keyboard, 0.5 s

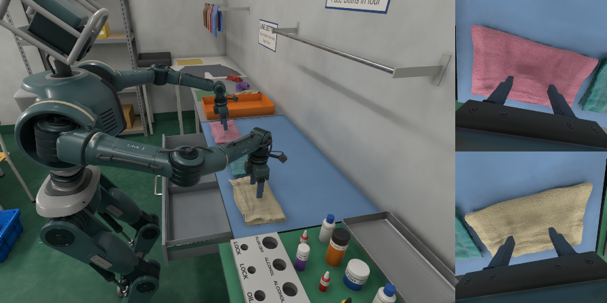R 104 616 756, -1 100 -1, 21 0 -98, 70. L -20 620 1301, 10 99 1, 22 -1 -98, 70. Base. Camera 1472, 0 52 86, 100 0 0

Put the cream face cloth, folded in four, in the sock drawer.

R> d1 f22 w1
